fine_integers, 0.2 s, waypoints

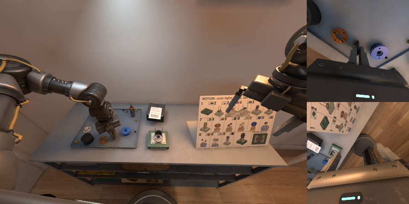R 360 -267 340, 0 0 -100, -64 -77 0, 110. L 423 278 45, 0 0 -100, 59 -81 0, 8. Base. Camera 133 9 589, 73 8 -67, 11 -99 0
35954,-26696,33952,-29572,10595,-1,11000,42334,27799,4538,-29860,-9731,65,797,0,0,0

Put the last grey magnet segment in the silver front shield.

35941,-26716,33955,-29570,10593,-2,11000,42291,27392,6524,-29984,-9339,67,0,1,0,0
